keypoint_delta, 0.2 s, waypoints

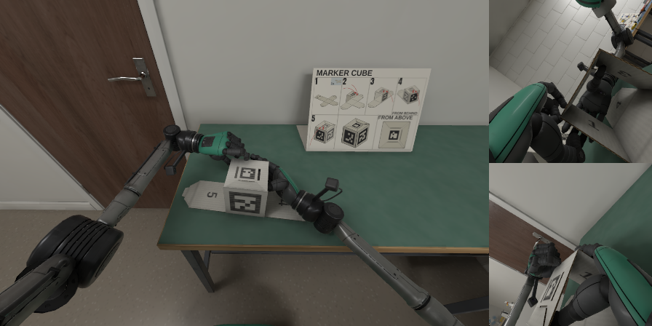R 18 369 334, -99 -10 5, 4 3 100, 96, tips 20 -13 123, 23 124 115, 4 139 114, -16 134 108, -32 117 93. L -3 366 386, 80 61 3, -55 70 44, 28, tips 17 -18 106, 16 -78 107, 6 -44 75, -10 -40 67, -21 -39 60. Base. Head 0 34. Camera 1258, 0 69 72, 100 0 0

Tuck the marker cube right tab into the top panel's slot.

R499497500500498498500499498t500500500i500500500m500501501r500500500l500496504 L501502500502498498497504502t500500500i500504500m499500500r500499500l499501501 E500500
